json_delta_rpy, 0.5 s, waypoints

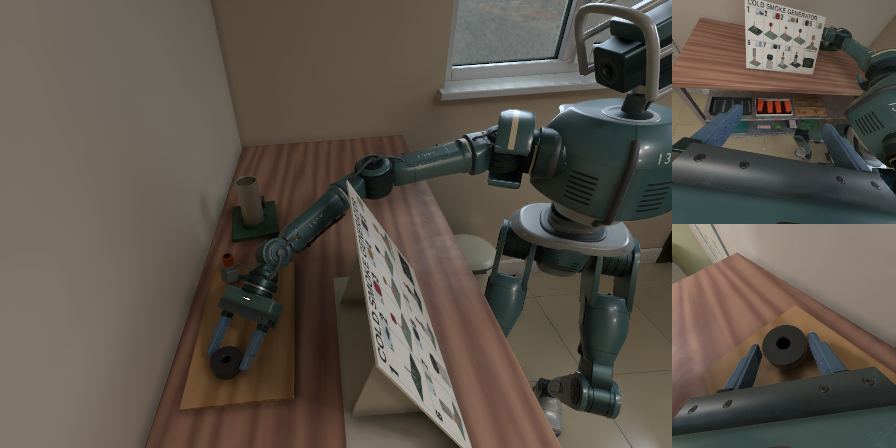R 649 -639 38, 85 -7 -52, -7 -100 0, 65. L 381 234 315, 12 -84 -52, -99 -16 4, 110. Base. Camera 971 -263 644, -74 -33 -58, -37 93 -5

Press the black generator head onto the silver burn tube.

{"right": {"position": {"x": 0.5, "y": -0.1, "z": 4.3}, "rotation": {"roll": -0.3, "pitch": 0.0, "yaw": -0.6}, "grip": 0.43}, "left": {"position": {"x": -0.2, "y": 0.0, "z": 0.1}}, "base": {"forward": -0.1, "left": 0.1, "turn_left": 0.0}}
